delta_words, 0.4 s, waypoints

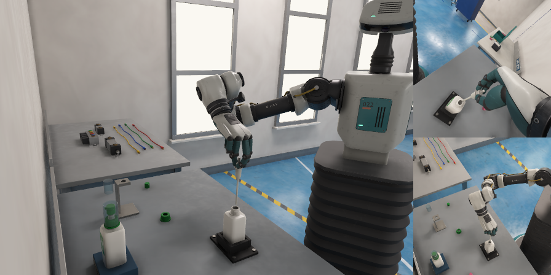R 95 283 747, 4 100 -5, 60 -7 -80, 7, tips 16 34 124, 24 56 125, 6 56 125, -10 43 56, -22 42 51. Base. Camera 1375, 1 28 96, 100 -2 0

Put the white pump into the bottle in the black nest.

R left 2 down 72 away 3 tipnear 1 close 7t502508497i499493497m500498499r500499501l501500500 B500500500
